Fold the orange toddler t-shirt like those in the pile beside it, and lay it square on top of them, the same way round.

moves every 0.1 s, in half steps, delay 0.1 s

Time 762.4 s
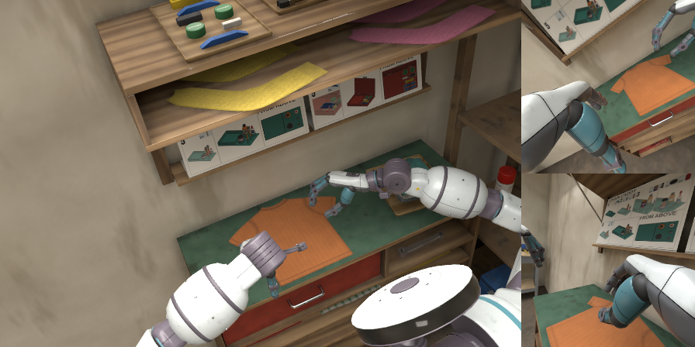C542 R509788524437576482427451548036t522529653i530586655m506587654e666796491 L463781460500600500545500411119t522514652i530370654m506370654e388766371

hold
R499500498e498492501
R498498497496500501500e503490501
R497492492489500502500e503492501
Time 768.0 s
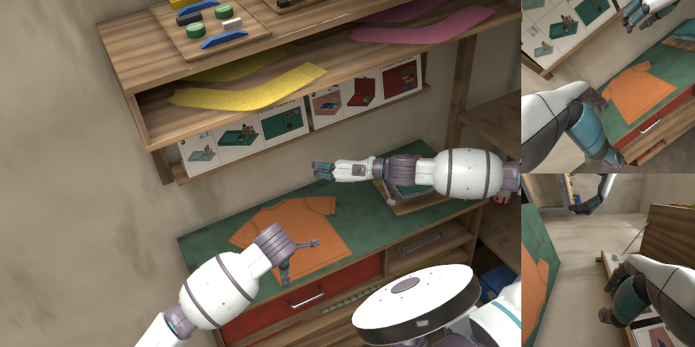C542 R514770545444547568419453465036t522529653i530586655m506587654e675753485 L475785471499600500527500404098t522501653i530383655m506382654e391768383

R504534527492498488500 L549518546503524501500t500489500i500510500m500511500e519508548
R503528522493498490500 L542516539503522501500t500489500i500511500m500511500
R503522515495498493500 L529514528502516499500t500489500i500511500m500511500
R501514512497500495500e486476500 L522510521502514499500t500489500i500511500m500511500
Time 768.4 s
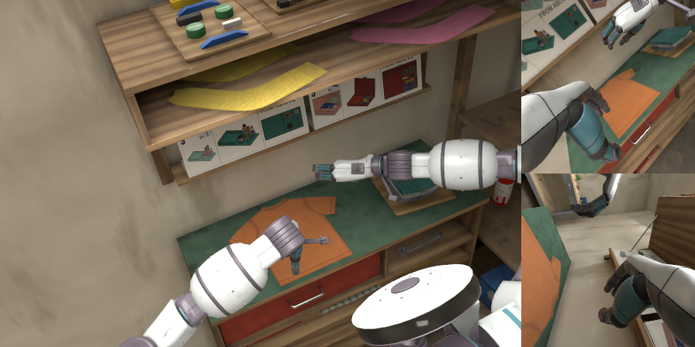C542 R515777550446554564416457465036t522529653i530586655m506587654e670738484 L484789480499600501510501401072t522488653i530396655m506396654e395771393

R501514512497500495500e488488504 L524508520502512499500t500490500i500511500m500511500
R500520514494498492500e485488506 L530512526500516500500t500491500i500511500m500512500
R503532522492496488500e480488509 L542520539500524500500t500491500i500511500m500512500
R504544531490496485500 L549528546501530502500t500491500i500506500m500505500
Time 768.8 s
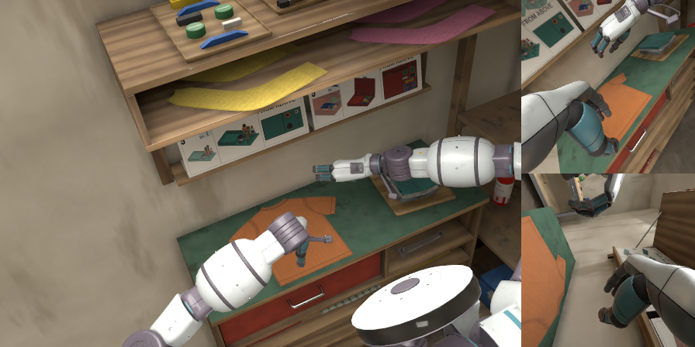C542 R515781552448559562415460466036t522529653i530586655m506587654e668735484 L490791486499600501499501400046t522476653i530410655m506410655e397773399

R504548534489496484500 L551530550503532501500t500491500i500506500m500505500
R502544530490496485500 L549528546502532499500t500499499i500504499m500502499
R499542527490496485500e464486518 L547528543502534499500t501490498i500511498m500507499e519522535
R501542526490496485500e465496519 L546530541503534501500t499500500i500501500m500502500
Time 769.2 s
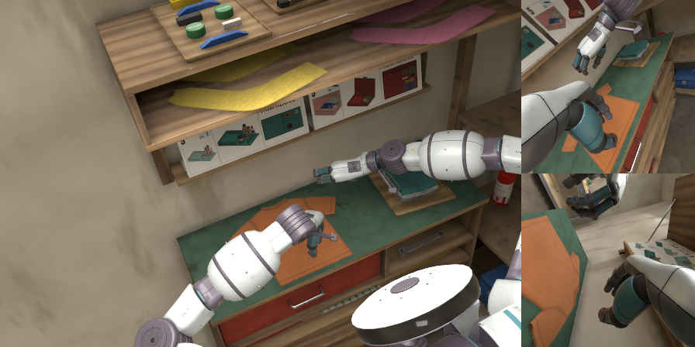C542 R516792559453569555412468466036t522529653i530586655m506587654e660730487 L501797496499600502475501403032t522469653i530417654m506416654e403778409

R501542526490496485500e465498519 L543530541503532501500t500498500i500501500
R499542527490496485500e462496519 L541532538502532499500t500489498i500506499m500503499
R498542526493496486500e465502519 L538532534502534499500t500500501i500498500m500499500
R497540524493496486500e463504521 L534532532503534501500
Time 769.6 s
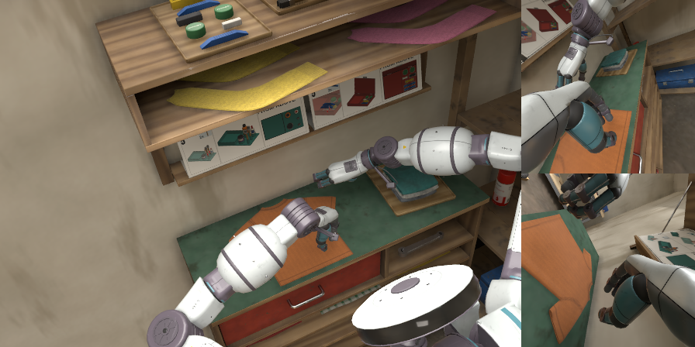C542 R517803565460579547410476464036t522529653i530586655m506587654e651730492 L511805506498600503449502414018t522460652i530424654m506420654e409784418

R499538523490496485500e465506519 L532532529503532501500
R498538521490496485500e466514521 L530534526500530500500
R498538521491496487500e469520522 L526532523500530500500
R496536519492498488500e470520520 L522530521502530499500
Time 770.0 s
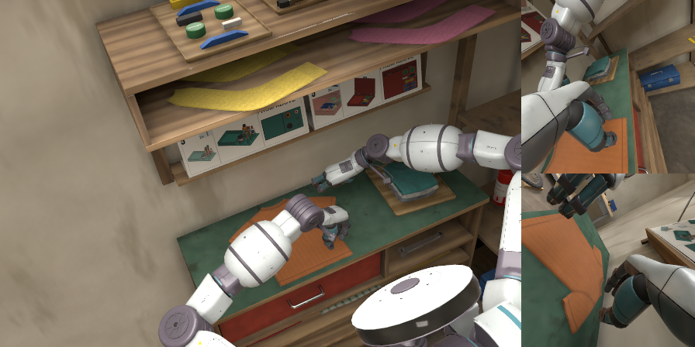C542 R517810569467585541409482463036t522529653i530586655m506587654e645732496 L517811511498600504432502427028t522466654i530418654m506418654e413788422

R498534518492498488500e470522520 L520530518502528499500
R497530517494496487500e472524519 L517528515500526500500
R497528514494496487500e474524518 L515528514501524502500
R497528514493498490500e473520517 L514526513501522502500
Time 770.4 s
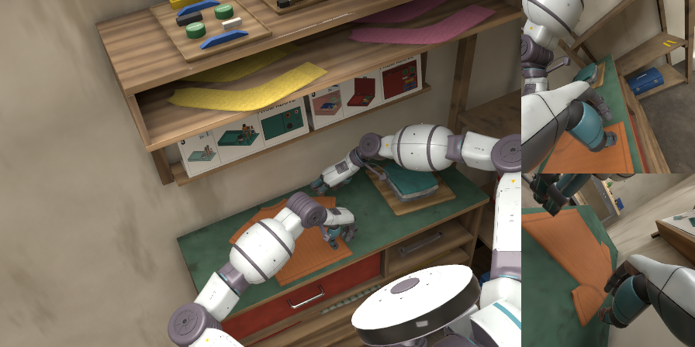C542 R516817572474590535408489461036t522529653i530586655m506587654e639737500 L521818515499600505418502443028t522466654i530418654m506418654e417792427

R496526512493498490500e474522515 L511524509500522500500
R497522509494498492500 L507522507500520500500
R497520509495498493500 L506520505500518500500
R499516506495498493500e484514509 L505516504500512500500
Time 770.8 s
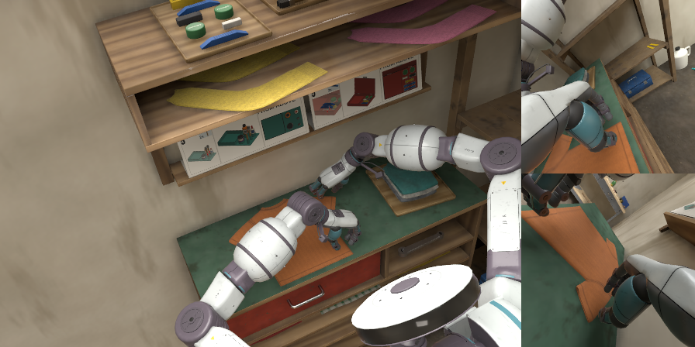C542 R516824575480593530409493460036t522529653i530586655m506587654e632742504 L524823517500600505409502458028t522466654i530418654m506418654e422797430

Re492510506
R500502500
hold
hold
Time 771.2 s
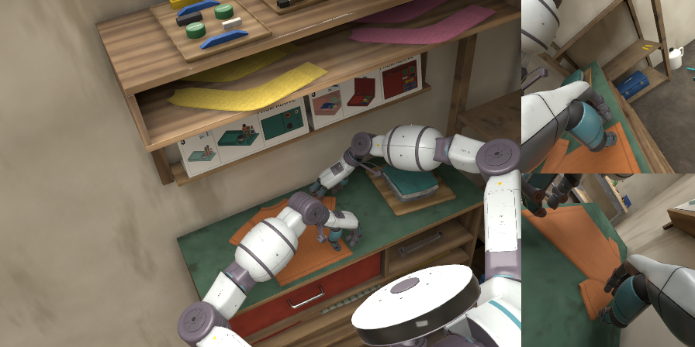C542 R516825575482594529409494460036t522529653i530586655m506587654e631743505 L524824517500600505408502460028t522466654i530418654m506418654e422797430

R500504500 L500504500
R499510498e502512503 L498510501
R498516497e507518503 L497516499
R498518497e505520504 L497518499
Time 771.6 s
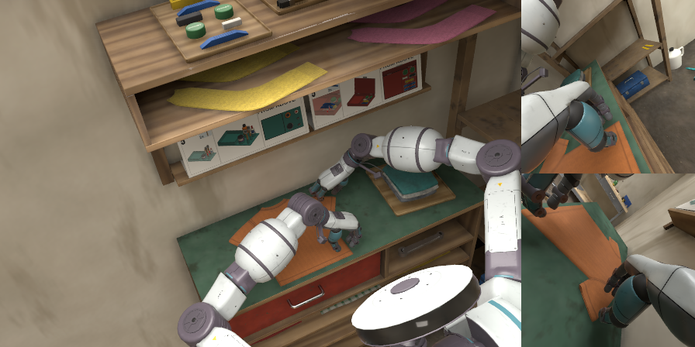C542 R516826575482594529409494460036t522529653i530586655m506587654e632744505 L524826517500600505408502460028t522466654i530418654m506418654e422798430

R498516497e506514501 L497518499
R499516496e506512501 L497516499
R499512496e503506501 L498514501
R499512496 L498512501
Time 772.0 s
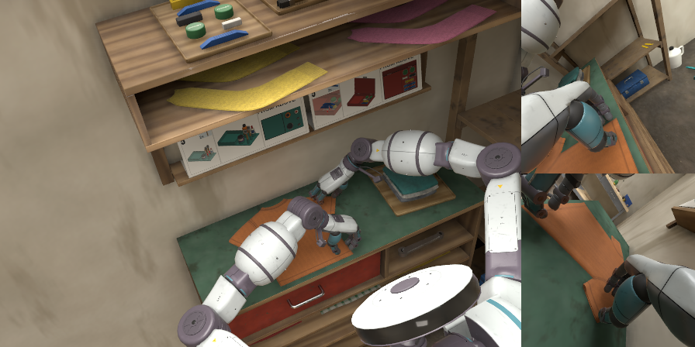C542 R516829574482594529409494460036t522529653i530586655m506587654e633748506 L523829517500600505408502460028t522466654i530418654m506418654e422800429

L499508498
L498500501
L500500500
hold
hold
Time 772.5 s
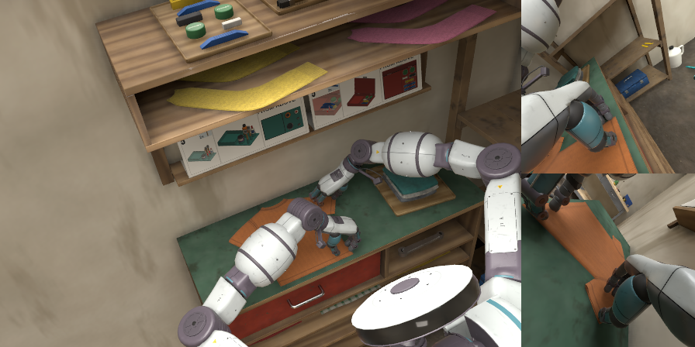C542 R516831574481594529409494460036t522529653i530586655m506587654e633748506 L523831517500600505409502460028t522466654i530418654m506418654e422801429

R500504500 L500504500
R500506500 L500506500
hold
hold
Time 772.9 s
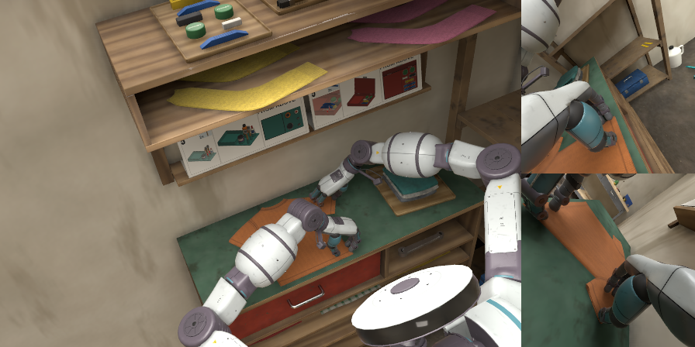C542 R516831574481594529409494460036t522529653i530586655m506587654e632749506 L523831517500600505409502460028t522466654i530418654m506418654e422801429

R500500500
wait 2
R500502500 L500502500
R500504500 L500504500
R500504500 L500504500
hold
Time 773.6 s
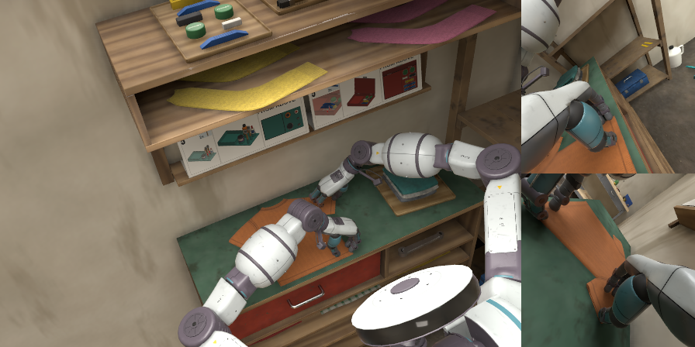C542 R516832574481594529409494460036t522529653i530586655m506587654e632749506 L523832517500600505409502460028t522466654i530418654m506418654e422801429

hold
R500502500 L500502500
R500504500 L500504500
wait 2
R497504499t500503500i500498500m500499500 L497502499t500497499i500501500m500501500
R494504499t500506500i500495500m500495500 L494504499t500494499i500504500m500504500
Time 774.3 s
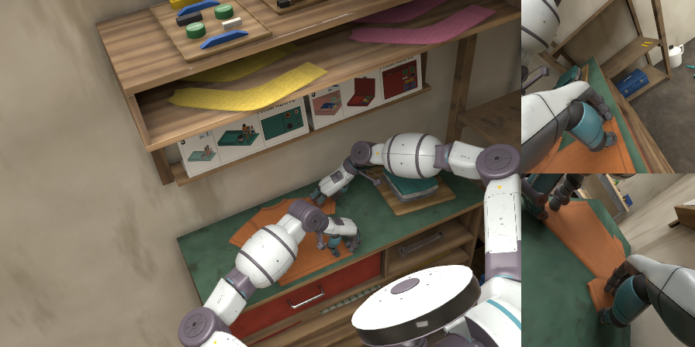C542 R516832574482594529409494460036t521529653i530586655m506587654e632749506 L523832517499600505409502460028t521466654i530418654m506418654e422802429

R493504497i500495500 L493504497t500495500
R493504497t500506500i500495500m500495500 L493502497i500504500m500504500
R494502499t501505500i500495500m500495500 L496502498t500497500i500504500m500504500
R496502498t501505500i500495500m500495500 L496502498t500497500i500504500m500504500
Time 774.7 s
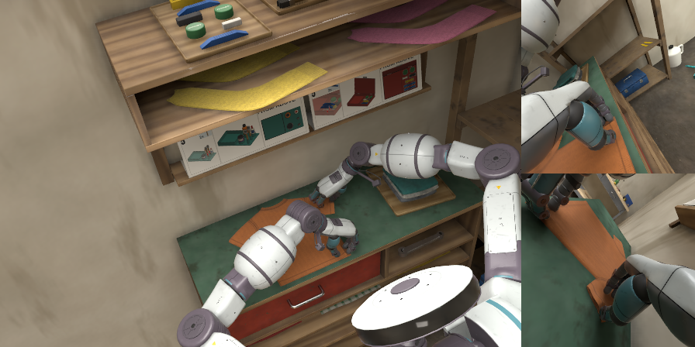C542 R514832573482594529409494460026t521534653i529581655m506582654e632749506 L522832517499600505409502460019t521460653i530421654m506422654e421802428

R496504498t501505500i500495500m500495500 L494502499t500497500i500504500m500504500
R494504499t500505500i500494500m500495500 L494502499t500497500i500505500m500504500
R494504499t500505500i500494500m500495500 L496502498t500497500i500505500m500504500
R494504499t500506500i500494500m500495500 Lt500497500i500505500m500504500
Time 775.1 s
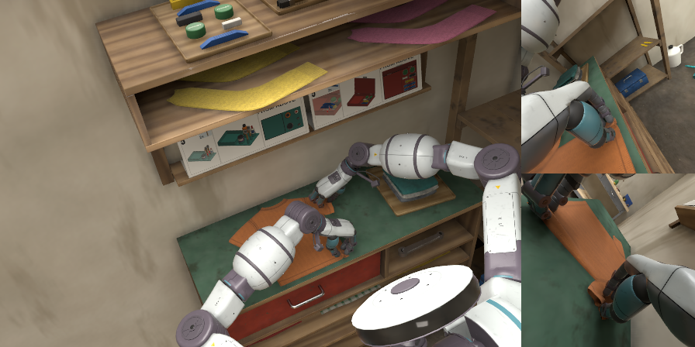C542 R513832573481594529409494460015t521539654i529575655m506576654e631749506 L521832516500600505409502460010t521456653i530426655m506426654e420802427

R497504499t500506500i501493500m500495500 Lt500497500i500505500m500505500
R497504499t500506500i501493500m500495500 Lt500497500i500505500m500505500
Rt500506499i500492499m500495500 Lt500496500i500506500m500505500
Rt500506500i500491499m500495500 Lt500496500i500506499m500505500
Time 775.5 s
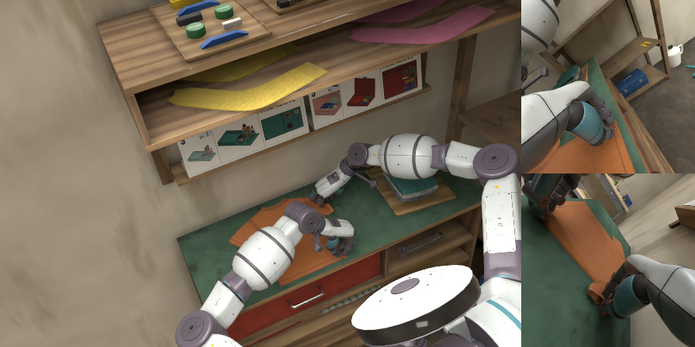C542 R512832572481594529409494460001t521547654i530568656m506569655e630749506 L521832516500600505409502460001t521453653i530432655m506432654e420802427

Rt500506500m500495500 Lt500496500i500507499m500505500
Rm500495500 Lt500494500i500507499m500505500
Ri500496499m500499500 Lt501492498i500507498m500502499
Rt502516495i499488496m500496498 Lt502477492i499517493m500507496
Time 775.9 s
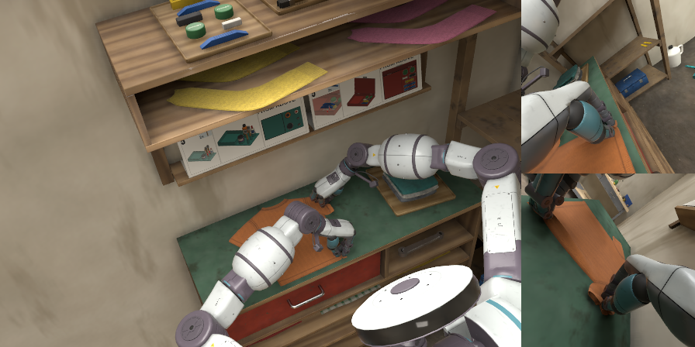C542 R512832572481594529409494460000t521550654i530566656m506564655e631749506 L521832516500600505409502460000t521453654i530434656m506436655e420802427

Rt503529488i498479491m501492495 Lt504464485i498525489m501512494
Rt505537482i498472487m501489494 Lt505460482i498526488m501512494
Li498526488
Rt506530486i501477490m500491495
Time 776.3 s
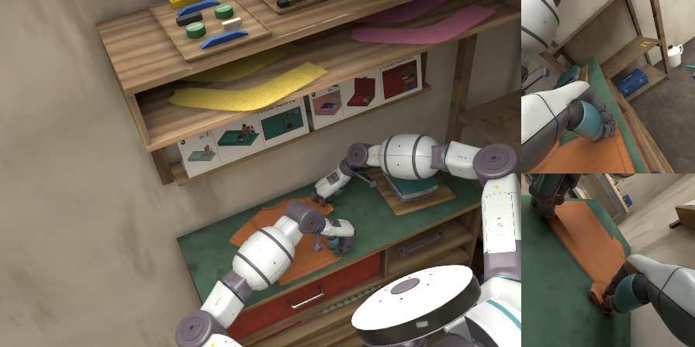C542 R512832572481594529409494460000t519555653i528563655m506563654e631749506 L521832516500600505409502460000t521452654i531436655m506440654e420802427

Rt507533484i499475488m500489494
hold
Rt507533484i499474488
hold
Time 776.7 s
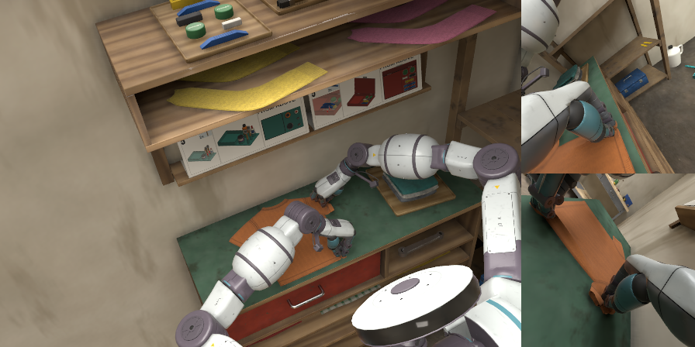C542 R512832572481594529409494460000t518555653i530563655m504561653e631749506 L521832516500600505409502460000t521452654i530436655m506440654e420802427

Rm503491495
R500502500
R497492499502500499500 L499498503
R496482498503500498500m501490495e508498497 L498494501
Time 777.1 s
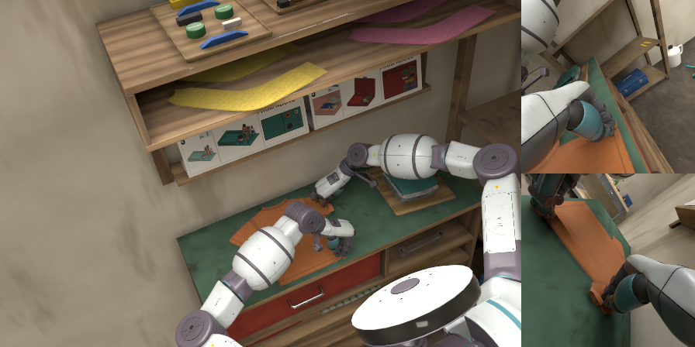C542 R512832572482594529408495460000t519555653i530563655m506562654e630748506 L521832516500600505409502460000t521452654i530436655m506440654e420802427

R493474497504500499500t506530486i499477489m501491495e504498499 L500490500
R491470494504500499500t505523491i499481492m501493497e499488498 L499486498
R487470492503500498500e497480495 L496486498
R484468491503500498500t506527489i500478491m501492496e498486497 L494486499
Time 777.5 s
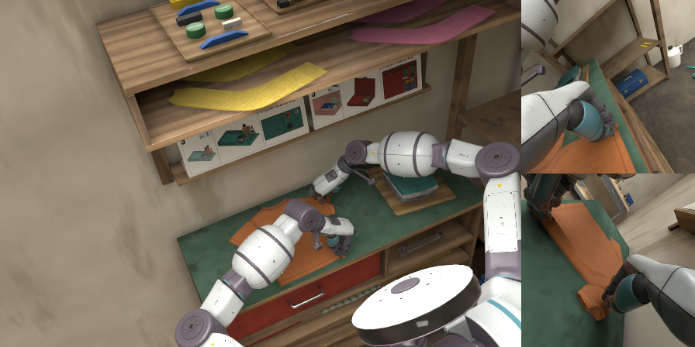C542 R511827571483593532408497460000t518554653i527564655m506562654e631747506 L520830516500600505408502460000t521452654i530436655m506440654e420801427

R483472493503500498500t507531486i502476489m501490495e501494497 L496488498
R483478493504500499500t504498500i503500499m500502500e496496501 L496490498
R483482493504500499500 L494492499
R485486493 L494494499
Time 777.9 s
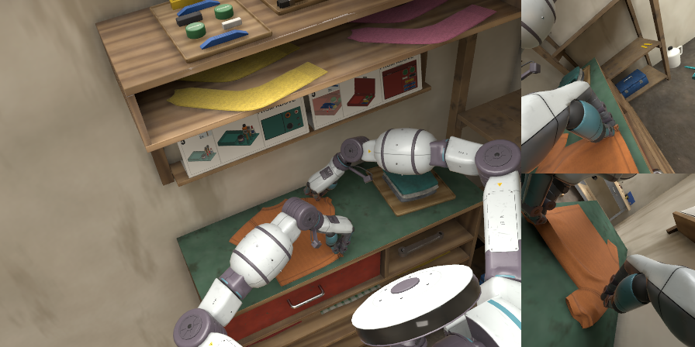C542 R507821570484592535408499460000t519554653i531564655m505563654e630745505 L519828515499600505408502460000t521452654i530436655m506440654e419800427

R492492496502500499500t502507497i499494498m500498499
R499498498t502510496i500492497
Rt502505498i500495498m500499499
Rt501500500i500499499m500501500
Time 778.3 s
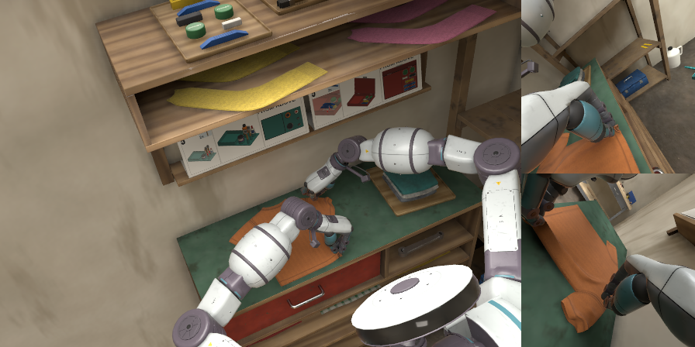C542 R506820569484592536408500460000t519554652i531565655m505563654e629743505 L519827515500600505408502460000t521452654i530436655m506440654e419799426

Ri500499500
hold
R503500501497504499500t501496500i500502500m500503501
R507502503494508499500t501484501i501513501m500514501
R509504503493510500500t501476501i501520501m499519501
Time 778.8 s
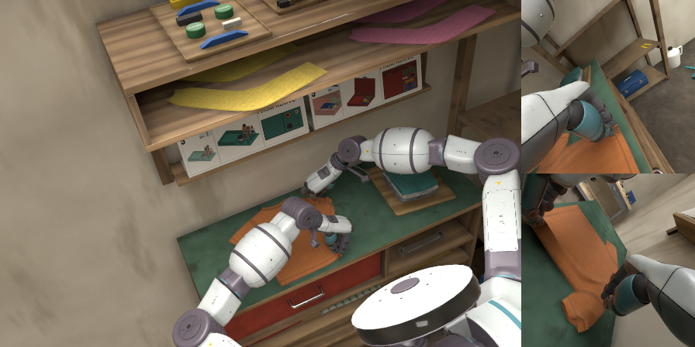C542 R506820569485592535408500461000t519552652i531566655m505565654e629743505 L519827515500600505408502460000t521452654i530436655m506440654e419799426

R511504502491512501500t501475500i500522500m500522500e509504499
R513504501490514500500t500484500i499515499e514514500
R513506501490516500500t500493500
R512506504488518501500m501503500
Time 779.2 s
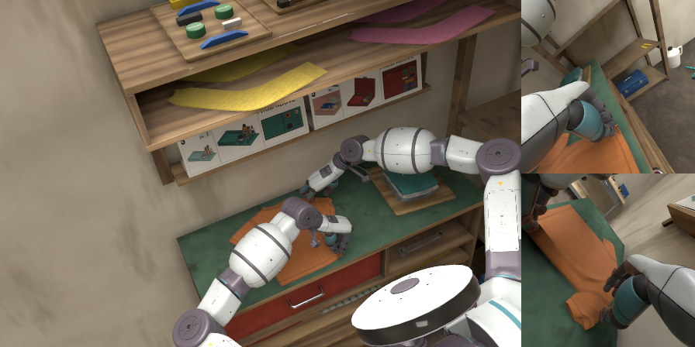C542 R509820569488594531405498470040t521527653i531588655m505587655e631744505 L519827515500600505408502460000t521452654i530436655m506440654e419799426

R512506504487518499500e504502499
R512508504487518499500t501501500i499499500e508514502
R511510502487518499500e507508500
R511510502486520500500e504502499
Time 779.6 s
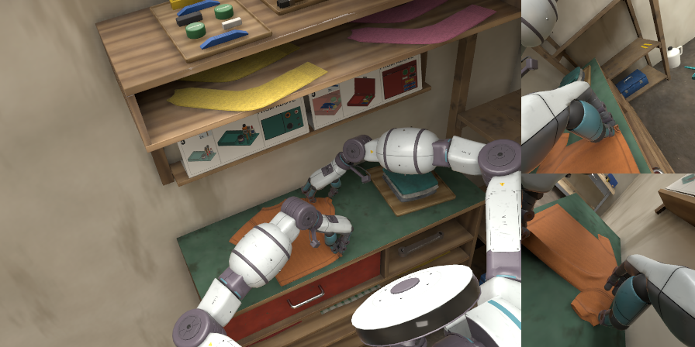C542 R511822570492597523402496483045t521525653i530591655m506590655e632745505 L519827515500600505408502460000t521452654i530436655m506440654e419799426

R508508502486520500500e504504499
R508510502487518499500e506512501
R507512503487518499500e501508502
R504510502487518499500e500502500
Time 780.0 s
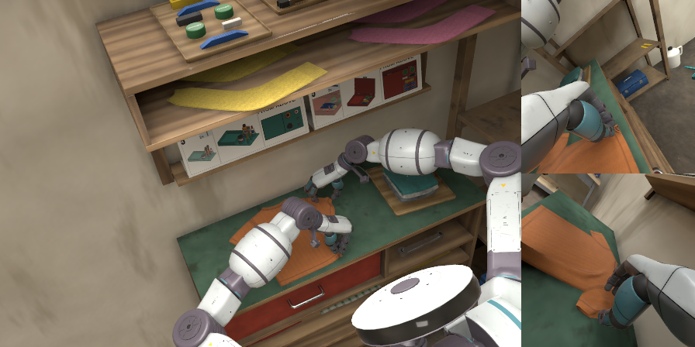C542 R513824570495599514400496498044t521526653i530590655m506590655e633746505 L519827515500600505408502460000t521452654i530436655m506440654e419799426

R503508501490518500500e497494499
R503510501490516500500
R503510501490514500500
R501508502490512500500
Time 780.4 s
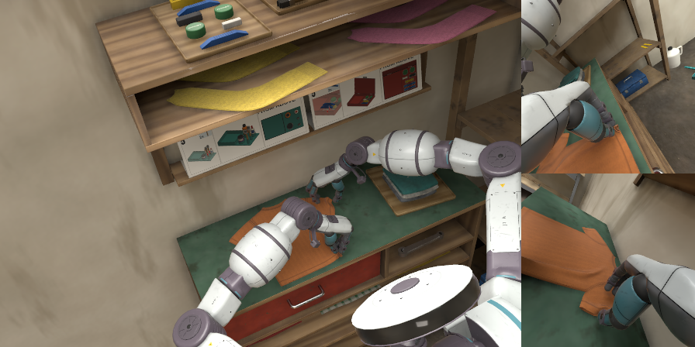C542 R514826570497600506401497512044t521526653i530590655m506590655e633746505 L519827515500600505408502460000t521452654i530436655m506440654e419799426

R501508502493510500500
R502506499496508501500
hold
hold
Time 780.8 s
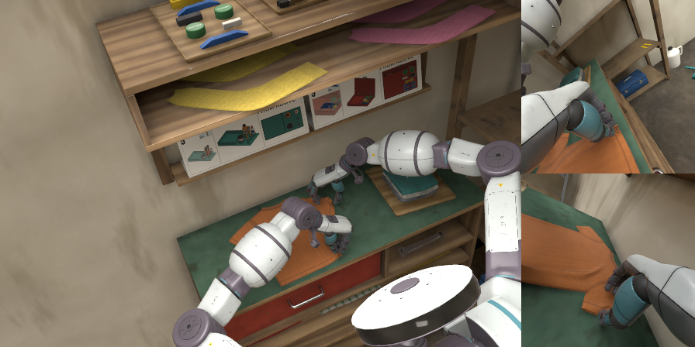C542 R515828570498600500402498520044t521526653i530590655m506590655e632745505 L519827515500600505408502460000t521452654i530436655m506440654e419799426

hold
hold
R498504501
R498508501
R497512499
